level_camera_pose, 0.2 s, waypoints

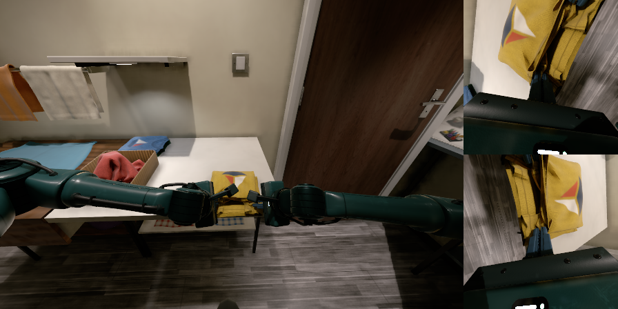R 81 397 347, -35 71 61, -7 -67 74, 3. L -56 395 349, 15 73 67, 15 65 -74, 2. Base. Head -1 31. Camera 427, 0 52 85, 100 0 0
R520599337465571561493433574003 L486599337515573567515565426002 B500500500 E500500

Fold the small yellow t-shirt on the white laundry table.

R520601337465571561493433574001 L486601337515572567516565426000
